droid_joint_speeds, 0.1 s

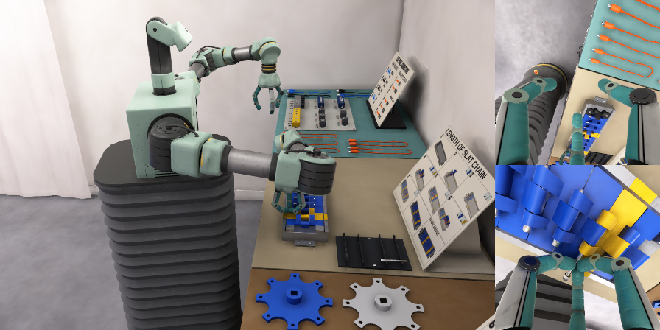R joints 84 23 -101 120 -131 98 -9, 379 -57 40, 0 0 -100, -21 -98 0, 3, tips 0 -12 132, 6 5 133, -7 5 133. L joints 111 79 -98 108 -127 126 19, 388 464 213, 0 0 -100, 83 56 0, 72, tips 0 44 146, 38 -22 147, -38 -22 146. Torso joints 396. Base. Camera 173 -1205 807, 6 89 -45, 100 -9 -4

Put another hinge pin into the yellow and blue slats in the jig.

[0.01, 0.00, 0.00, -0.08, 0.03, -0.02, -0.08, 1.00, 0.000, 0.000, 0.000, 0.000, 0.000, 0.000, 0.000, 0.000, 0.000, 0.00, 0.00, 0.00, 0.00, 0.00, 0.00, 0.00, 0.49, 0.000, 0.000, 0.000, 0.000, 0.000, 0.000, 0.000, 0.000, 0.000, 0.000, 0.000, 0.000, 0.00]
